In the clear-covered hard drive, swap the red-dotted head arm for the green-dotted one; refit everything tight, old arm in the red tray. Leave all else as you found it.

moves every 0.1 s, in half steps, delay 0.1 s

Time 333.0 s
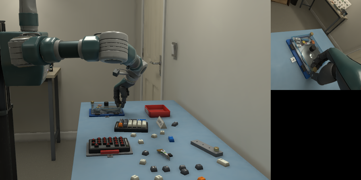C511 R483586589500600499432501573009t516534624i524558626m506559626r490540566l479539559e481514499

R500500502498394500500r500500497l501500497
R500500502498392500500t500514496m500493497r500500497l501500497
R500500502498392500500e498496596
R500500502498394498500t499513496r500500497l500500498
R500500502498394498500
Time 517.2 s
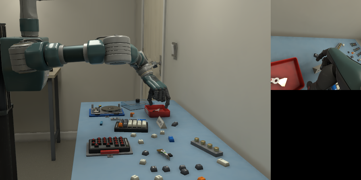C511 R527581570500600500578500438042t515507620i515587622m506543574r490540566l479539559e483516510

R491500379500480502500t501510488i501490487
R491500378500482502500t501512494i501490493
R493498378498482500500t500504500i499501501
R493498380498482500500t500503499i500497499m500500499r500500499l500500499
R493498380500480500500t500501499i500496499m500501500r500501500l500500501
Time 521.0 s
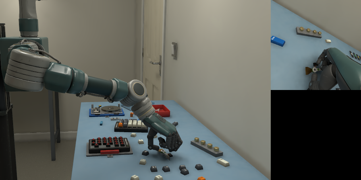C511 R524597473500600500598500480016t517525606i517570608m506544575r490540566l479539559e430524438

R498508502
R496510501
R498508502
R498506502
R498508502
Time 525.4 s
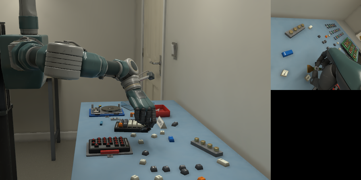C511 R508584502501600501545500410003t518533606i518558608m506545563r490543556l478542551e457520456

R452500582500566502500t500505497e574464587
R452500582500566502500e563456589
R452500580500568502500e553454589
R452498582502568502500e543452589
R452498582502568502500e532462580
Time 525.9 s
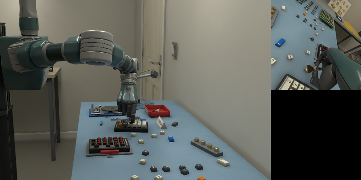C511 R495584524501600500484500401003t518534606i519558608m506545563r490543556l478542551e473508479

R452500580500568502500e527486567
R452500580500568500500e521504554
R452502582502568500500e518512543
R452502584502568500500
R454500584502568500500
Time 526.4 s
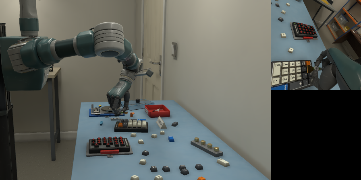C511 R484584543501600499434500424003t518534606i519558608m506545563r490543556l478542551e478507492

R452500582502568500500
R452502582504568501500
R452502584504568501500
R452500584502568500500
R452500584502568500500
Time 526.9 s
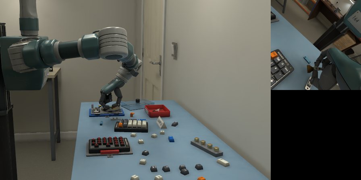C511 R472584564501600499403500477003t518534606i519558608m506545563r490543556l478542551e480510499

R454500584502568500500
R454500584504568501500
R454502580504566501500
R458506571502564500500
R467514558502552498500
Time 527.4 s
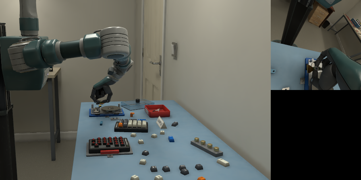C511 R458584587500600499409500542003t518534606i519558608m506545563r490543556l478542551e481508504

R480524537502532498500
R490526518502516500500
Rt501503498
R498504502t501501499i500495497
Rt500500499i500496498
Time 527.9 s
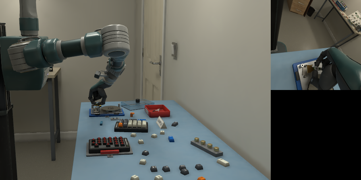C511 R455589594500600499420500560003t518534606i519558608m506545563r490543556l478542551e481508507

Rm500500501r500500501l500500501
Rt499500500m500500502
Rl501499501
R499500504
hold
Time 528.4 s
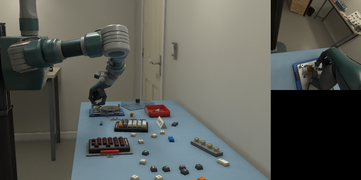C511 R455589594500600500420500560004t518532606i519558608m506545564r490543557l478542552e481508507

hold
R498500502
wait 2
R498502502500498500500i500497498m500499501r500499501l500500501
R499504504500496500500i500498498
R499506504500496498500t500500499m500499502r500499502
R499506504l500500501
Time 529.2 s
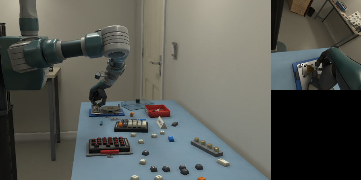C511 R455589594500600500419500559003t518532607i518558608m506544565r490542558l478541553e481509507

R498506502500498500500
R498506502m500500501r500500501l501499501
R498508502
R498510502
R498512502
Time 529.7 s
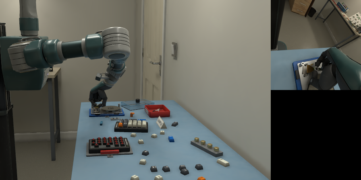C511 R455591595500600500419500558004t518532606i518558607m506543567r490541560l479540554e482510508

R498512502
R498512502
R498510502
R498508502
R498508502
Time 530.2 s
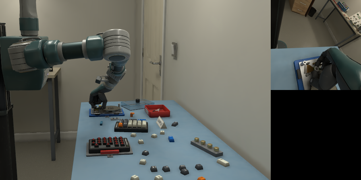C511 R455594595500600500419500558004t518532606i518558607m506543567r490541560l479540554e482512509

R498508502
R498508502
R498500502t499501500
hold
hold
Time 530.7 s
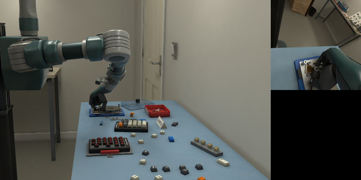C511 R455595595500600500419500558004t519532606i518558607m506543567r490541560l479540554e482513509

hold
Rl500501500
hold
Ri500499500
Rt500501500l500499500
Rt500499500i500501500
R498500502
hold
R498496502t500499500
R498490502
R498484502
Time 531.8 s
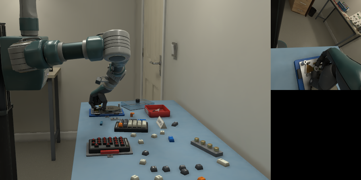C511 R455594595500600500419500558006t519531606i518559607m506544567r490542560l478540554e482512509

R498482500
R498488500t500501500i500502500m500500502r500500502l501500502
Rt499502500m500500504r500499503l500500502
Ri499502500m500500505r500498503
Rm500500504r500499503l500500502
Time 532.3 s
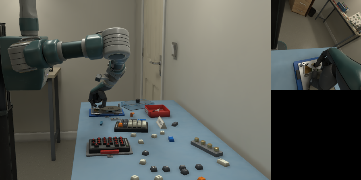C511 R455592594500600500419500558005t518532606i518561607m506543570r490541562l479540556e482511508

R499494504t499496500i499505500
R499474504t499495500i499505500m500500502r500500502
R497462503500492500500t500496500r500500502l500500502
R497472505500470500500t500498500
R499486506500448500500
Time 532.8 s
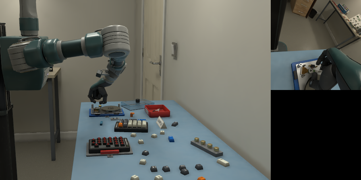C511 R455586595500600500413500550012t517528606i517566607m506543574r490540566l478539559e482509509

R498494508498432500500
R498494510498422500500
R498494512500416500500
R499494512500416500500
R499496512498416500500
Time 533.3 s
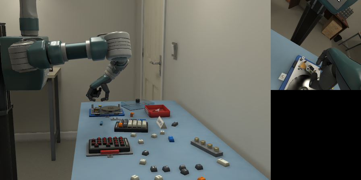C511 R455584597500600501402500480012t517527606i517566607m506543574r490540566l478539559e482514527

R497498514498416500500
R497500516498416498500e487538571
R499500516498416498500e490570559
R501502516498416500500
R499500516498416500500e483512554
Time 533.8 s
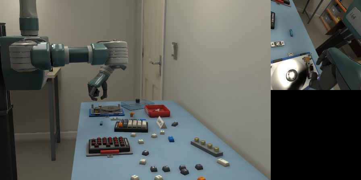C511 R455584601499600500439500421012t517527606i517566607m506543574r490540566l478539559e480522543

R497500516500416498500
R497500516500416498500
R499500514498416500500
R499500514498416500500
R499500514500416500500
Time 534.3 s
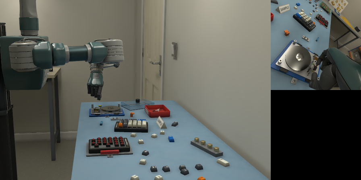C511 R455584605500600500513500401012t517527606i517566607m506543574r490540566l478539559e475521555

R497498514500416500500
R497498514500416500500e501498496
R497500514500416500500e507510487
R499500514500416500500e513512478
R499500514500416500500
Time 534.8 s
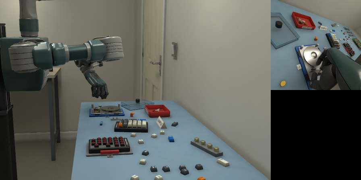C511 R455584609500600500580500440012t517527606i517566607m506543574r490540566l478539559e474518556

R497502514500416500500
R495500513500416500500e523548450
R497498516500416500500
R499502512500422500500
R497498516500436498500
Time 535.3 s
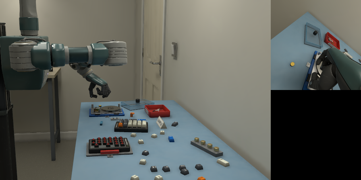C511 R455584613500600500599500514012t517527606i517566607m506543574r490540566l478539559e479522545

R496502528500456500500
R499510563500478500500
R499522582
R497538554
R496542518e493642492
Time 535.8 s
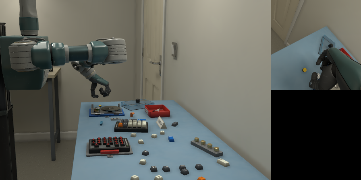C511 R455589627500600500591500541012t517527606i517566607m506543574r490540566l478539559e477521549

R498526500e494664472
hold
hold
R496500501500500500500
R498504502
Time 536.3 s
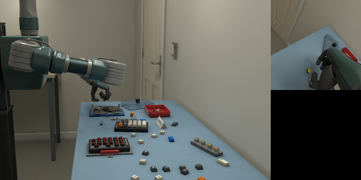C511 R455592627500600500592500540012t517527606i517566607m506543574r490540566l478539559e476541546

R497514503
R495524505e494530501
R495528505e490542498
R498526502e491538496
R498520500e493530494
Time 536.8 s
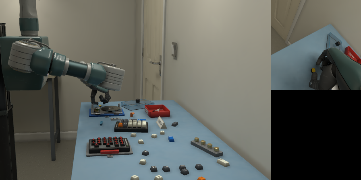C511 R454597629500600500592500540012t517527606i517566607m506543574r490540566l478539559e475547546

R498514500e493524494
Re497512497
hold
R498500500
hold
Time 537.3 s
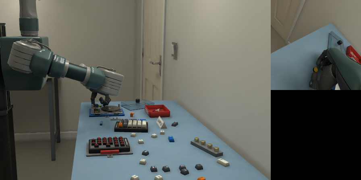C511 R454600628500600500592500540012t517527606i517566607m506543574r490540566l478539559e474552545

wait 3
R498500498i500501501
hold
hold
Rt500501500i500499500
Rt500505500i500495500
hold
Ri500495500
Rt500502500i500495500
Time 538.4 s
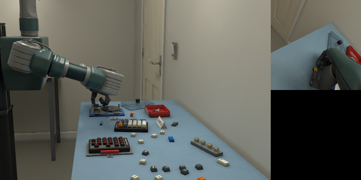C511 R455600628500600500592500540007t517531606i518563608m506543574r490540566l478539559e474551545

Ri500495500
Rt500502500i500495500
Rt500503500i500495500
Rt500500499i500499499
Rt501502498i501497498m500500498r500500498l501500499
Rt501505497i501495497m500500497r500500497l501500497
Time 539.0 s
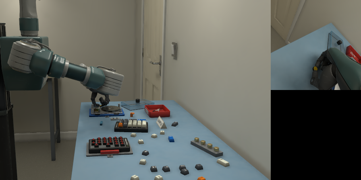C511 R455600628500600500592500540003t517533607i518558608m506543574r490540566l478539559e474551545

Rm500500497
Rt501506498i501494498m500500497r500500497
Rm500500497r500500497l500500498
Rm500500497l501500498
Ri501494497m500500497r500500497l501501498
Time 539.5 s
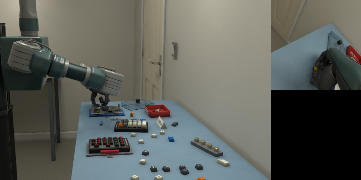C511 R455600628500600500592500540002t518534606i519557608m507543569r490540562l479540556e474551545

R498500500m500500497r500500497l500501498
R498496500
R498492502m500500497r500501497l500500498
R498486502
R498474500t500507497i501494497m500501498l500501498
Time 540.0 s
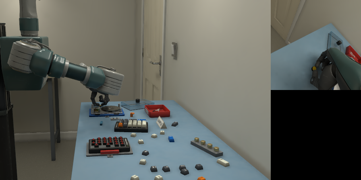C511 R454598628500600500592500540001t518534606i519557608m507543564r491541557l479540552e474551545

R498458500t501505498i501495498m500501498r499501499
R498448498500506500500t500503499i500497499m500501499r499502500
R499444494500516500500m500500501l500500501e507454516
R499456477500534500500m500500503r500501502e508440518
R498472453500554500500r500500502l500499502e507440514
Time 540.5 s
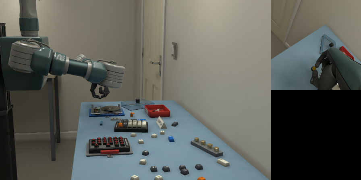C511 R455586626500600500596500528001t517534607i519556608m507544564r490542557l478541552e476541548

R498488430500568500500m500500502e505458505
R501496416500576500500t501504498e508442500
R501500410498580500500t501505498i501496498r500500499l501500500e509420496
R501498408498580500500t501505497m500500498l501501499e506422489
R501500416498574500500t500506497i501495497r500501498l500501498
